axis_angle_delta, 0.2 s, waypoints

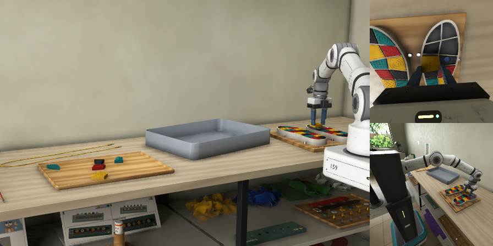R -322 -629 77, 0 -1 -100, -100 6 0, 48. Base. Camera 1292 1018 492, -47 -86 -19, -88 47 1

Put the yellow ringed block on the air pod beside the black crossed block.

position: 0.0 0.0 -0.1; gripper: 4.5
